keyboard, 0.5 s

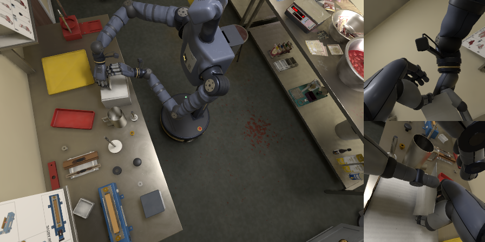R -354 1075 630, 7 100 5, -8 5 -99, 29, tips 15 25 124, 21 68 126, 4 69 125, -13 69 121, -27 70 109. L -316 955 629, -94 26 -22, 25 97 6, 25, tips 15 -25 124, 21 -65 125, 4 -65 125, -13 -65 121, -28 -68 109. Base. Camera 2062, 11 94 33, 99 -11 0

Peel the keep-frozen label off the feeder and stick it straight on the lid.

L> a1 r5 thumb 0 0 1
